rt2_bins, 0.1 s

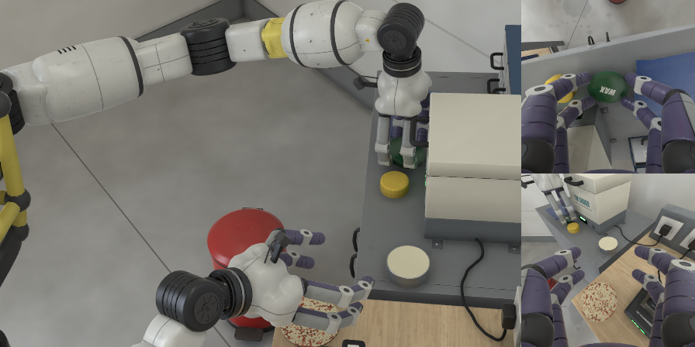R 818 103 158, 57 65 -50, 75 -66 0, 113, tips 29 -70 235, 29 69 235, -29 70 234, -29 -70 234. L 906 602 33, 5 -1 -100, 15 99 0, 70, tips 30 48 233, 29 -48 233, -29 -44 233, -29 44 233. Camera 1012 -825 1353, -23 68 -69, 97 22 -10

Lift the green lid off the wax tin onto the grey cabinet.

0 128 128 128 128 128 128 111 128 128 128 128 128 128 128 128 128 128 128 128 128 128 128 128 128 128 165 128 130 128 128 124 128 128 126 128 128 130 128
